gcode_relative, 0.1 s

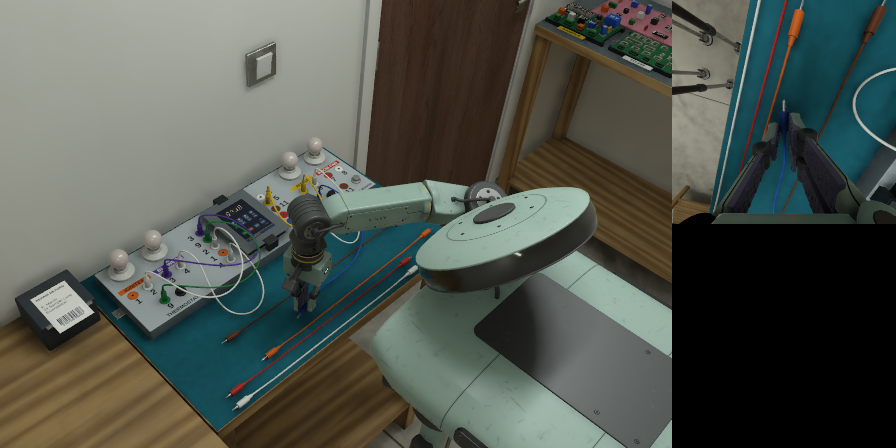R 536 -11 910, 0 0 -100, 95 31 0, 12. Base. Camera -166 676 2112, 48 -52 -70, -70 -71 5

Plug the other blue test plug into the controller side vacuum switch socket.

G91 G1 X3.2 Y-3.3 Z10.1 A-1.1 B0.0 C-4.7 S9.9
